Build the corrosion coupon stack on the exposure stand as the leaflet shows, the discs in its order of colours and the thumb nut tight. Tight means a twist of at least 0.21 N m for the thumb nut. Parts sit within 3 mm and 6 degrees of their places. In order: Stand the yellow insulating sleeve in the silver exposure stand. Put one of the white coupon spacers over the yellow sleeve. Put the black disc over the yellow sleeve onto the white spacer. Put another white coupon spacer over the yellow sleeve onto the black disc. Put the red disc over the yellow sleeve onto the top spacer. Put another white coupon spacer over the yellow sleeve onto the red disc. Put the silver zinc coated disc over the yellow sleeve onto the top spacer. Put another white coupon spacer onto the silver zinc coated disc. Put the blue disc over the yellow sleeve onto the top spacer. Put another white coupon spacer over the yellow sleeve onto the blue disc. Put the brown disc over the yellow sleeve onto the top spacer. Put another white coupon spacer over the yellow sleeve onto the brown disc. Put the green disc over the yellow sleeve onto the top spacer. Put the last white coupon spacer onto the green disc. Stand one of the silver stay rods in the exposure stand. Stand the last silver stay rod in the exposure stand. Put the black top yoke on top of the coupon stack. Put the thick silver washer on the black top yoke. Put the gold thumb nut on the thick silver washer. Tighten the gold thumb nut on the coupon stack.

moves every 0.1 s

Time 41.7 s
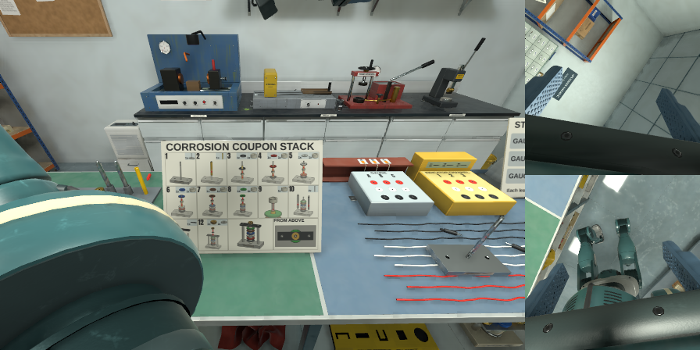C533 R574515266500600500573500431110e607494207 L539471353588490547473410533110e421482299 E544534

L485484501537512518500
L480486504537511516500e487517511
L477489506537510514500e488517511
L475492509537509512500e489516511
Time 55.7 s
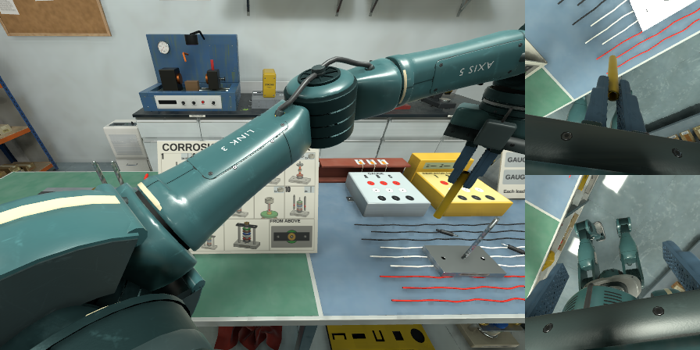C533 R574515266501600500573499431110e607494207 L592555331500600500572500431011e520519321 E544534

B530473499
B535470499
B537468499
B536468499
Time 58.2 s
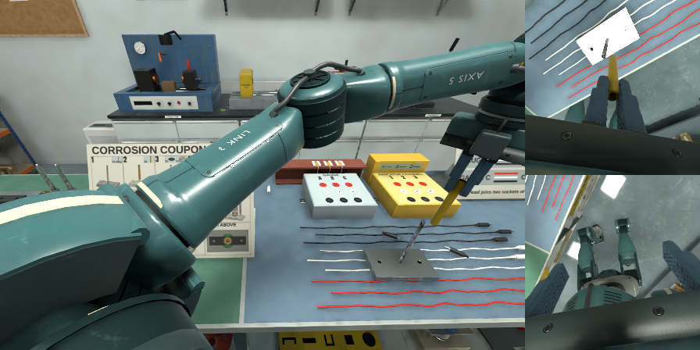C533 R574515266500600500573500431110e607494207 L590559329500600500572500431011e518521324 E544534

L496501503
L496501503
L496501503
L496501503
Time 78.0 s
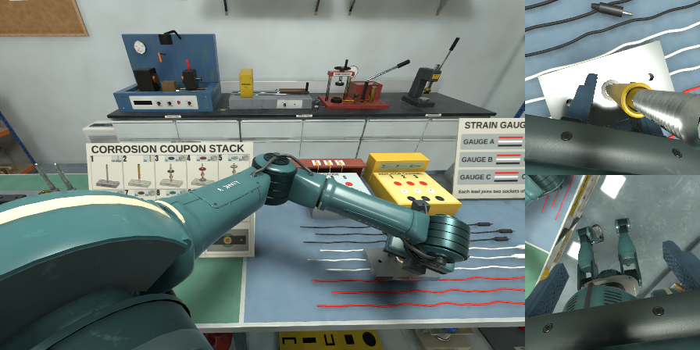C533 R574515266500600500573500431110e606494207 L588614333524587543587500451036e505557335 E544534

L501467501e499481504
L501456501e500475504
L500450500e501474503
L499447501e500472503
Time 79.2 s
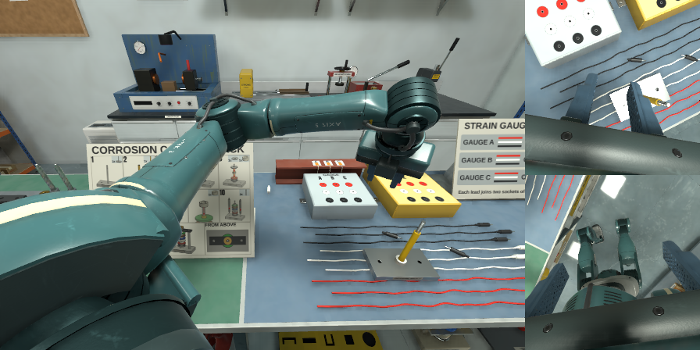C533 R574515266500600500573500431110e607494207 L566567351529587540581500441036e479536348 E544534

L459494533499506501500
L459494533499506501500
L459494532500506500500
L459495532500506500500
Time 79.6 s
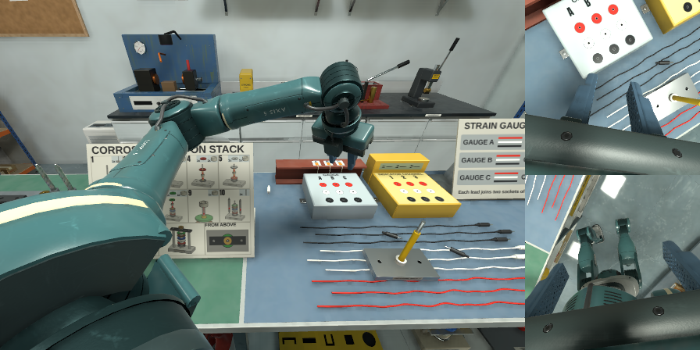C533 R574515266500600500573500431110e607494207 L548564365533587537575500434036e457537349 E544534

L459494533500506501500
L459494533500506501500
L458494532499506500500e463498490
L458495532499505500500
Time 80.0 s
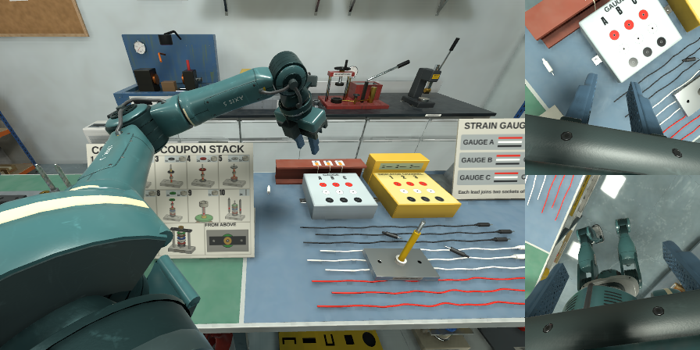C533 R574515266500600500573500431110e607494207 L529562380536587533568500427036e440538346 E544534

L457495530
L455497528500500501529
L453497527500498500500
L453498524500496500500
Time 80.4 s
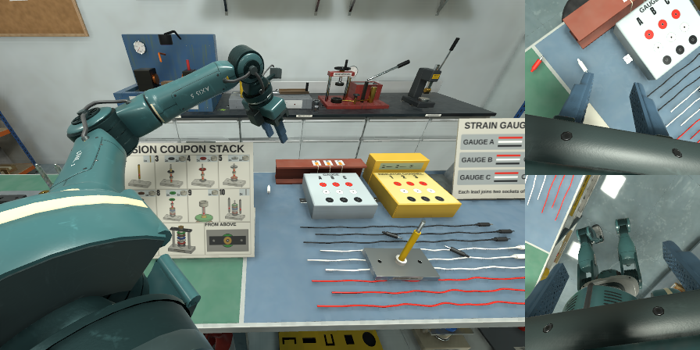C533 R574515266500600500573500431110e607494207 L509560392536587533568500426048e427538340 E544534

L454500521500494500500
L457501518500492500500
L466501513501493501500
L476501508501494501500
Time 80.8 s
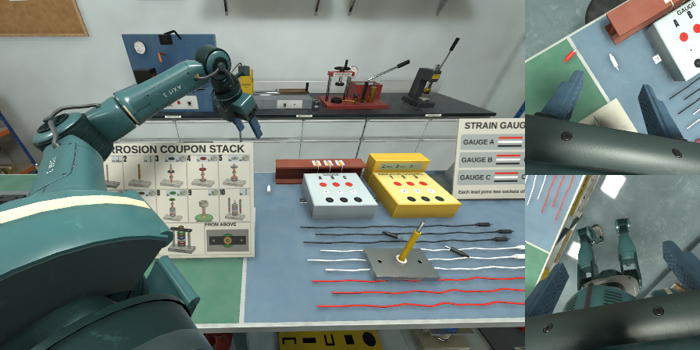C533 R574515266500600500573500431110e607494207 L490560400533587537575500433065e419539335 E544534

L479501507500494500500
L476501507500494500500
L465502509500491500500
L455503511500488500500
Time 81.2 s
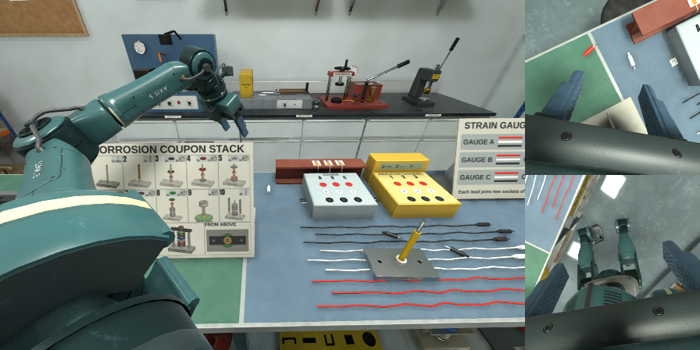C533 R574515266500600500573500431110e607494207 L478561403529587540581500442065e413539331 E544534

L448505511499486501500
L446506510499486501500
L446507507499485501500
L445508505498485501500
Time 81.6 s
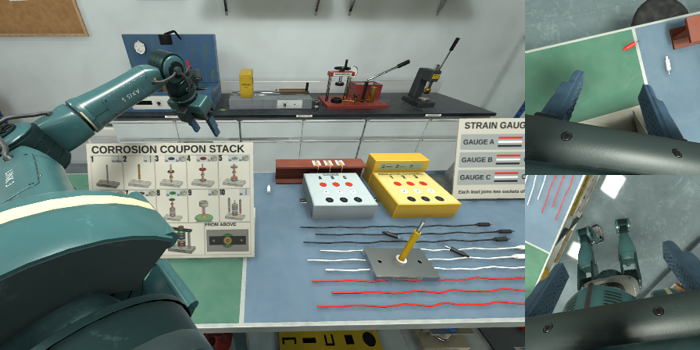C533 R574515266500600500573500431110e607494207 L454563408519588544592500461065e406539324 E544534

L445508503498485501500
L445509502498484501500
L446510501497484501500e490502488
L445510501497484501500e492502490
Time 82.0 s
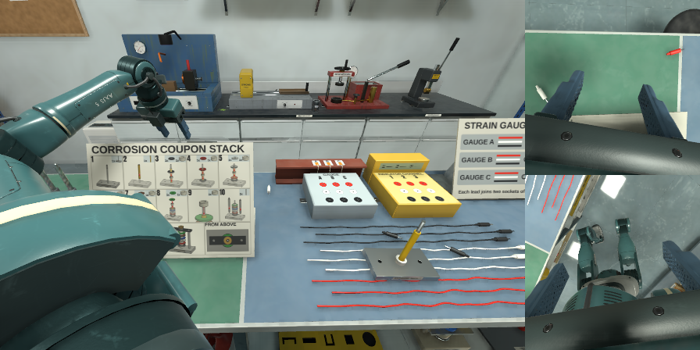C533 R574515266500600500573500431110e607494207 L430567408507590543599500484065e401539317 E544534

L446509501497484501500e494501491
L446510499497484501500e495500493
L446511498498484500500e495501493
L446511496499484500500
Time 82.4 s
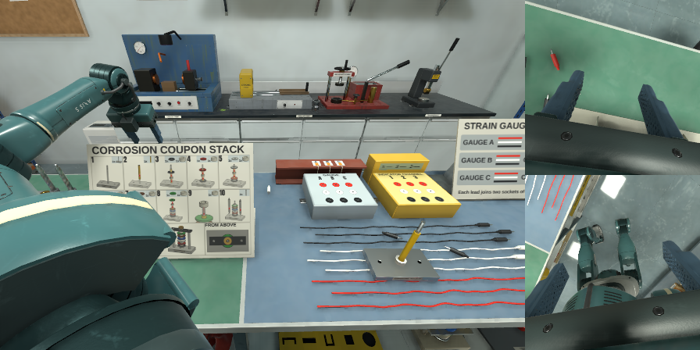C533 R574515266500600500573500431110e607494207 L406572408497592540600499509065e398540314 E544534

L446512493499483500500
L447513491499483501500
L449514488500484501500
L450516485501484501500e492504489
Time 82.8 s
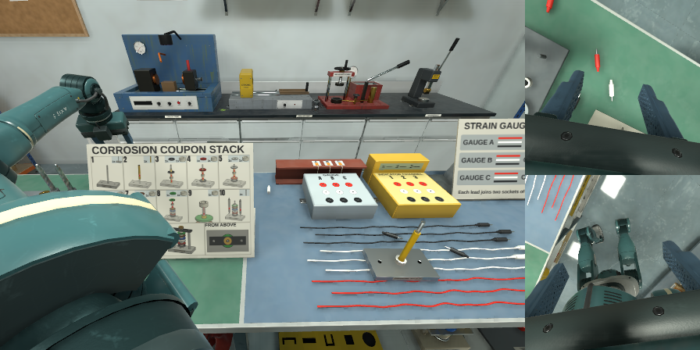C533 R574515266500600500573500431110e607494207 L382578404487592537594500534065e396540310 E544534

L450517482501483501500
L452518479502484501500
L454519476502484502500
L456519474502484502500
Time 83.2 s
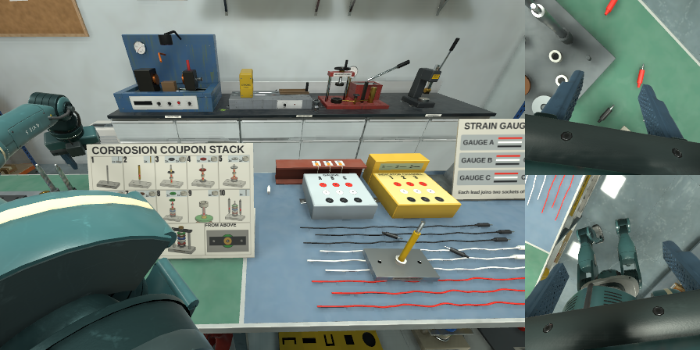C533 R574515266500600500573500431110e607494207 L361587394477591534583500556065e392541303 E544534

Re500500499 L458520473503484502500e493506482
L458520471503484502500e493507483
L458520471503485503500e495506483
L458520471502486503500e497507486
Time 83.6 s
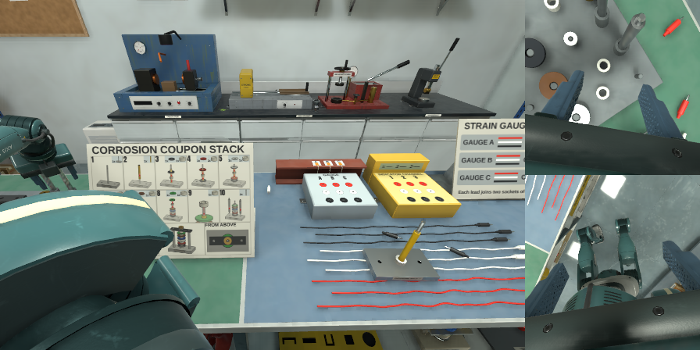C533 R574515266500600500573500431110e607494207 L342596382466589531567500574065e390543296 E544534

L458521471502488503500
L459521471502490502500
L461519472501492501500
L465518474500495501500
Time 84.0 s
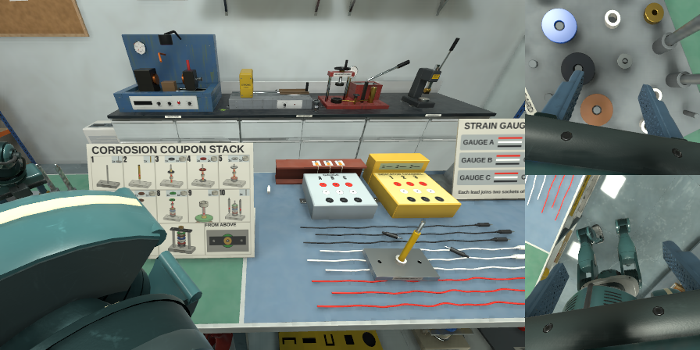C533 R574515266500600500573500431110e607494207 L324605369459587527554500584065e389547293 E544534

L474514481500498501500
L482509488
L491504494
hold
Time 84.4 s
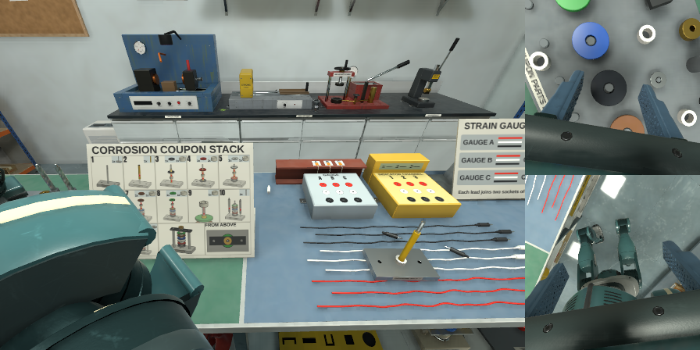C533 R574515266500600500573500431110e607494207 L315610363458587526552500585065e390550295 E544534

hold
hold
L500505501
L499510501
L499515501
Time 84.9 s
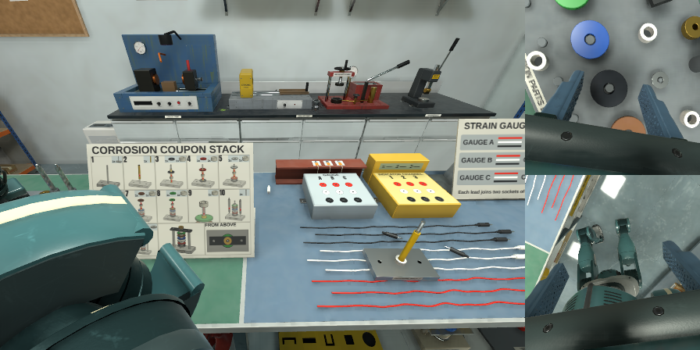C533 R574515266500600500573500431110e607494207 L315612363457587526552500585065e390551296 E544534

L499517500
L499515500
L500511501
L501506501
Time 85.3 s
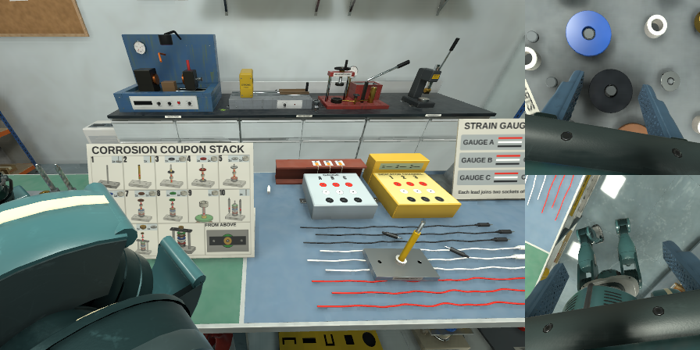C533 R574515266500600500573500431110e607494207 L315618363457587526552500585065e392555299 E544534

hold
hold
L500500499500500500476
hold
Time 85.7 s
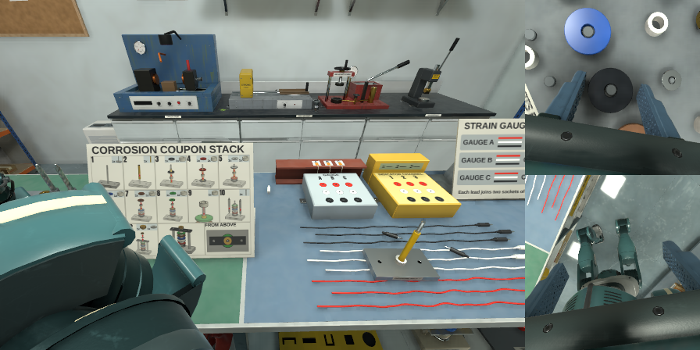C533 R574515266500600500573500431110e607494207 L315619363457587526552500585056e392555299 E544534

hold
hold
hold
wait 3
L500491500
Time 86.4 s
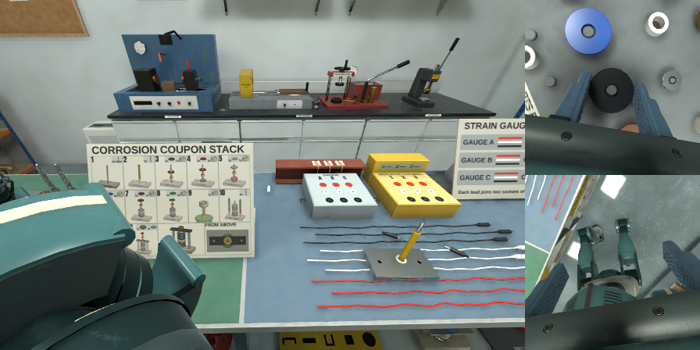C533 R574515266500600500573500431110e607494207 L315619363457587526552500585049e392555298 E544534

L500482501
L503473503500501500500e495488492
L508468508500503499500
L516466516499507498500
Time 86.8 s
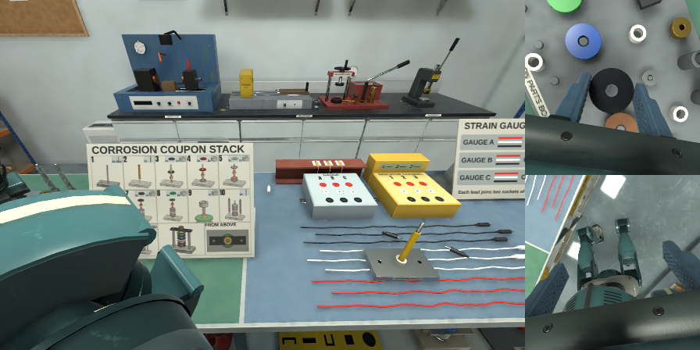C533 R574515266500600500573499431110e607494207 L317606365459587527555500583049e390550296 E544534

L524467524498510498500
L529467528498512498500
L531466529498513498500
L533467529498514497500
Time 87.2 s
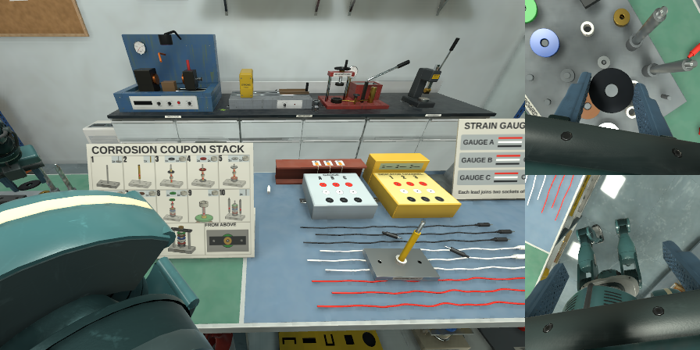C533 R574515266500600500573499431110e607494207 L330591378468589531570500571049e390542298 E544534

L534469529498514498500e506490513
L538472529498515499500e505494513
L541476527499516499500
L544481526500516499500
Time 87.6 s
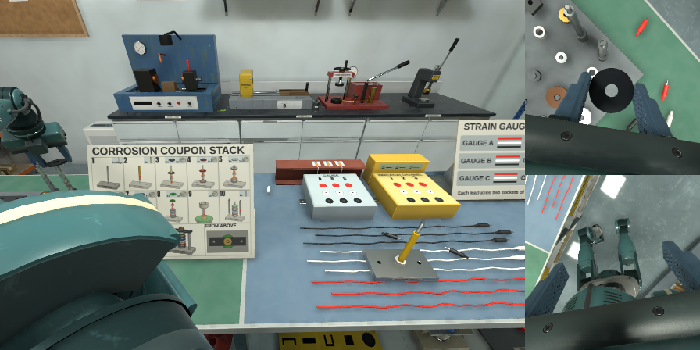C533 R574516266500600500573499431110e607494207 L347580390477591536585500553049e393539303 E544534

L547486524500517499500
L550490523501518500500
L551493521501518500500
L552495519501518500500e502504506
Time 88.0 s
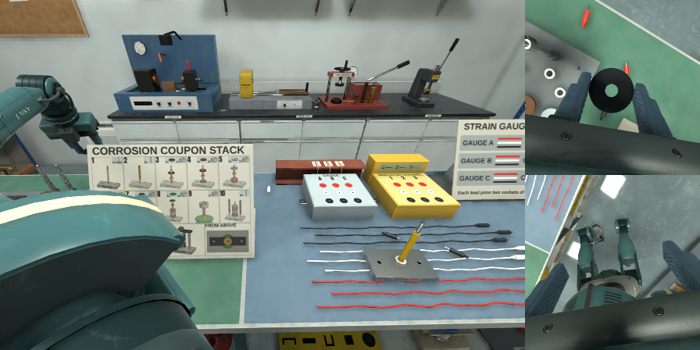C533 R574516266500600500573500431110e607494207 L370575400488590541596500528049e393538305 E544534

L553496519502518500500e503505506
L553496517502517500500e504502509
L553495514501517500500e505502510
L554494511501516499500
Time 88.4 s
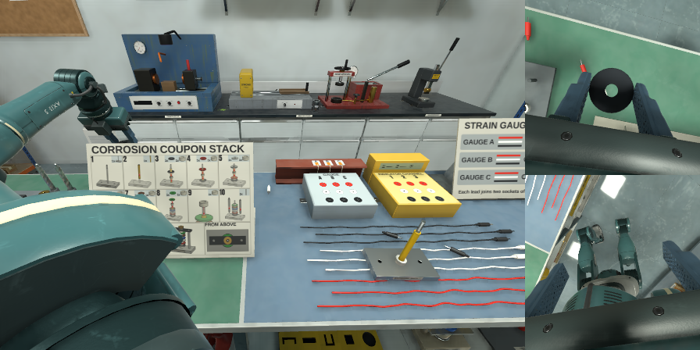C533 R574515266500600500573500431110e607494207 L394572408499589546600500502049e395538308 E544534

L555494509501516499500
L555494506501515499500
L555494503501514499500
L554493500501514500500
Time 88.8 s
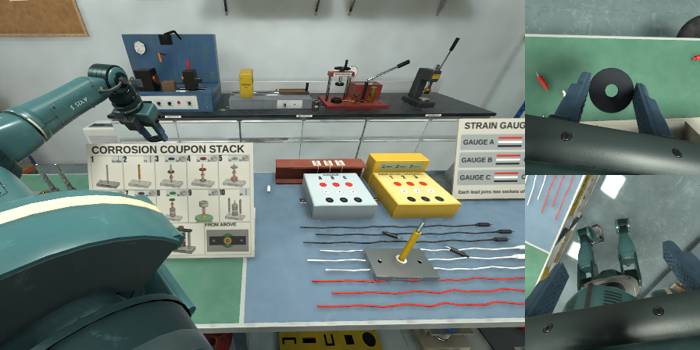C533 R574515266500600500573500431110e607494207 L418569410510588546598500479049e397538313 E544534

L554493498501513500500
L554492496501512499500
L555492494500512499500
L554492492500512499500
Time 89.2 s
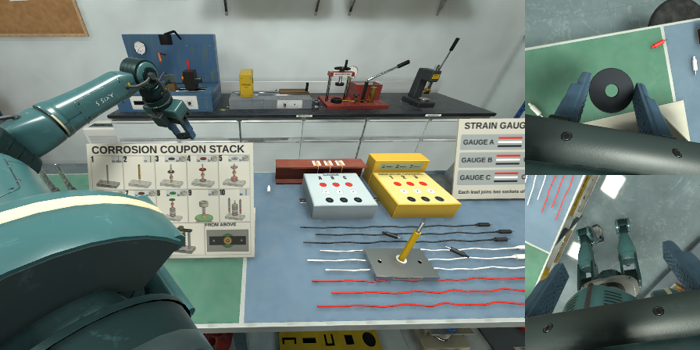C533 R574515266500600500573499431110e607494207 L442566408519588544592500461049e401538318 E544534

L554492492500512500500
L554491492500511500500
L554492492500511499500
L553493491501511499500
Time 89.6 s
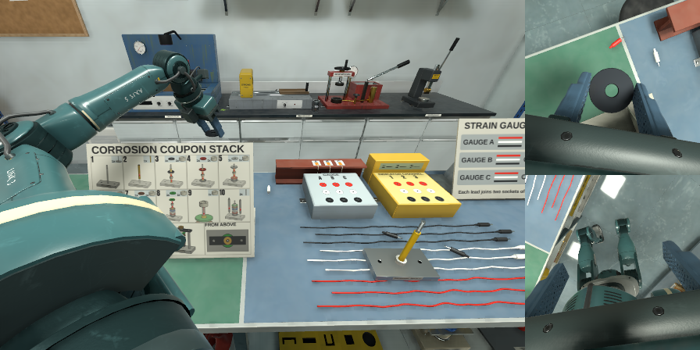C533 R574515266500600500573499431110e607494207 L467562404527587541584500445049e407539325 E544534

L553493489501510500500
L553494488500508500500
L553495486500507499500e523500518
Re500498500 L552496484501507499500e522497516
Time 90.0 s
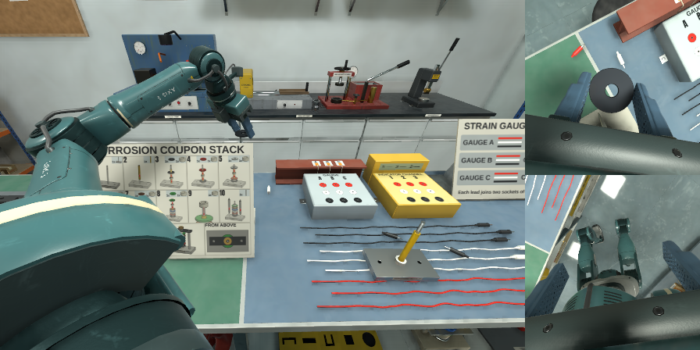C533 R574515266500600500573499431110e607494207 L490560399532587538576500435049e417541334 E544534

L551497482501506499500e524498516
L550498480e527499516
L549500478500502500500e527499515
L548501476
